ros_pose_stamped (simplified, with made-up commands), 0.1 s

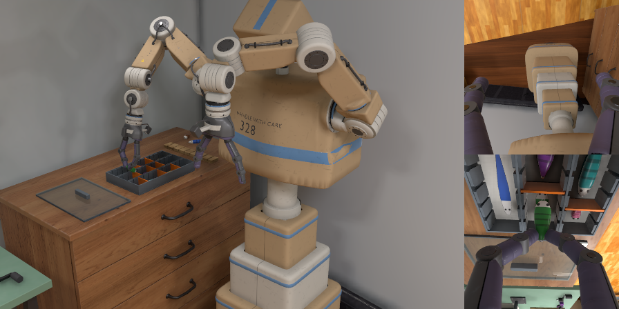R 204 -520 81, 26 0 -97, 0 100 0, 6, tips 0 -12 146, 0 11 147. L 401 81 294, 0 0 -100, 0 -100 0, 126, tips 0 75 146, 0 -74 147. Base. Camera 1351 921 856, -71 -59 -38, -64 77 0
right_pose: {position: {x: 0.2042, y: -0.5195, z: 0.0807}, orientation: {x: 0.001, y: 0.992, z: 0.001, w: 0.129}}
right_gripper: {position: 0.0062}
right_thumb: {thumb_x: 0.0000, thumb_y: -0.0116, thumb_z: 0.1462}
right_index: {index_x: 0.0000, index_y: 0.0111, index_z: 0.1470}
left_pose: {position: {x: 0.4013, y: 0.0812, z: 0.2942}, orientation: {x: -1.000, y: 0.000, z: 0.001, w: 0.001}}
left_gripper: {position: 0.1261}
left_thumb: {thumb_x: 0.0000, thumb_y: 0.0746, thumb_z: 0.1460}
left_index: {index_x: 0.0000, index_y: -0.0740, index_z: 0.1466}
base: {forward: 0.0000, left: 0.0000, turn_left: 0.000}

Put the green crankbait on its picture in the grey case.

right_pose: {position: {x: 0.2037, y: -0.5201, z: 0.0804}, orientation: {x: 0.002, y: 0.991, z: 0.003, w: 0.130}}
right_gripper: {position: 0.0000}
right_thumb: {thumb_x: 0.0000, thumb_y: -0.0078, thumb_z: 0.1445}
right_index: {index_x: 0.0000, index_y: 0.0052, index_z: 0.1448}
left_pose: {position: {x: 0.4011, y: 0.0812, z: 0.2943}, orientation: {x: -1.000, y: 0.000, z: 0.001, w: 0.001}}
base: {forward: -0.0002, left: 0.0000, turn_left: 0.000}
